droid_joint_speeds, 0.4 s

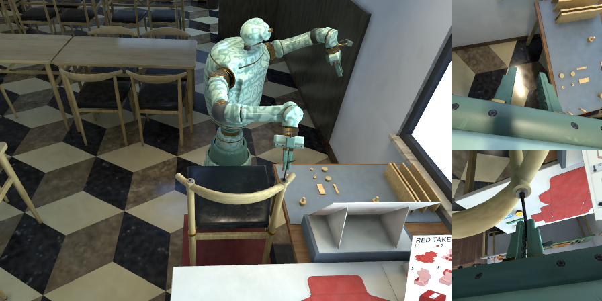R joints 106 56 -86 78 93 -115 113, 601 -510 1136, 33 -52 -79, 84 54 0, 4. L joints 121 48 -83 108 127 -125 -63, 518 245 1225, 49 13 -86, 27 -96 1, 32. Torso joints 329. Base. Camera 904 -1412 1976, -42 64 -65, 81 58 5

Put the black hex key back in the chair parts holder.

[0.04, -0.01, 0.02, -0.01, 0.03, -0.05, -0.02, 1.00, 0.00, 0.00, 0.00, 0.00, 0.00, 0.00, 0.00, 0.71, 0.000, 0.000, 0.000, 0.000]
